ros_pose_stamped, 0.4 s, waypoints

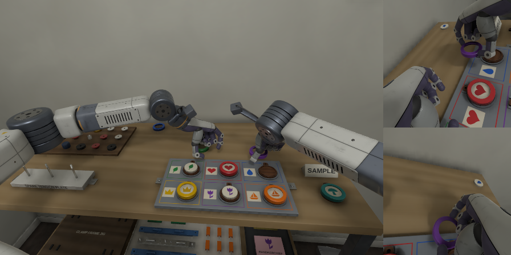R 624 -262 48, 11 24 -96, 94 -34 2, 32, tips 16 15 109, 16 79 109, 7 44 67, -10 41 60, -21 41 54. L 598 -120 48, -20 -27 -94, -80 60 0, 36, tips 15 -12 112, 15 -82 113, 6 -43 74, -10 -40 66, -22 -39 59. Base. Camera 80 -226 458, 82 26 -51, 26 -96 -7
right_pose: {position: {x: 0.6243, y: -0.2620, z: 0.0480}, orientation: {x: -0.811, y: -0.570, z: -0.114, w: 0.069}}
right_gripper: {position: 0.0320}
right_thumb: {thumb_x: 0.0156, thumb_y: 0.0145, thumb_z: 0.1086}
right_index: {index_x: 0.0158, index_y: 0.0793, index_z: 0.1090}
right_middle: {middle_x: 0.0066, middle_y: 0.0437, middle_z: 0.0666}
right_ring: {ring_x: -0.0095, ring_y: 0.0410, ring_z: 0.0597}
right_little: {little_x: -0.0214, little_y: 0.0407, little_z: 0.0538}
left_pose: {position: {x: 0.5982, y: -0.1199, z: 0.0476}, orientation: {x: 0.442, y: -0.881, z: 0.076, w: 0.153}}
left_gripper: {position: 0.0357}
left_thumb: {thumb_x: 0.0154, thumb_y: -0.0118, thumb_z: 0.1120}
left_index: {index_x: 0.0146, index_y: -0.0816, index_z: 0.1132}
left_middle: {middle_x: 0.0062, middle_y: -0.0433, middle_z: 0.0741}
left_ring: {ring_x: -0.0098, ring_y: -0.0404, ring_z: 0.0658}
left_little: {little_x: -0.0216, little_y: -0.0390, little_z: 0.0592}
base: {forward: 0.0000, left: 0.0000, turn_left: 0.000}

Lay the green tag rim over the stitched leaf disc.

right_pose: {position: {x: 0.5302, y: -0.2180, z: 0.0471}, orientation: {x: -0.812, y: -0.569, z: -0.109, w: 0.075}}
right_gripper: {position: 0.0171}
right_thumb: {thumb_x: 0.0161, thumb_y: 0.0177, thumb_z: 0.1080}
right_index: {index_x: 0.0163, index_y: 0.0756, index_z: 0.1082}
right_middle: {middle_x: 0.0066, middle_y: 0.0437, middle_z: 0.0665}
right_ring: {ring_x: -0.0095, ring_y: 0.0411, ring_z: 0.0596}
right_little: {little_x: -0.0209, little_y: 0.0399, little_z: 0.0545}
left_pose: {position: {x: 0.6481, y: -0.0901, z: 0.0458}, orientation: {x: 0.520, y: -0.842, z: 0.076, w: 0.125}}
left_gripper: {position: 0.0364}
left_thumb: {thumb_x: 0.0153, thumb_y: -0.0112, thumb_z: 0.1121}
left_index: {index_x: 0.0146, index_y: -0.0818, index_z: 0.1132}
left_middle: {middle_x: 0.0062, middle_y: -0.0433, middle_z: 0.0742}
left_ring: {ring_x: -0.0098, ring_y: -0.0404, ring_z: 0.0656}
left_little: {little_x: -0.0216, little_y: -0.0394, little_z: 0.0590}
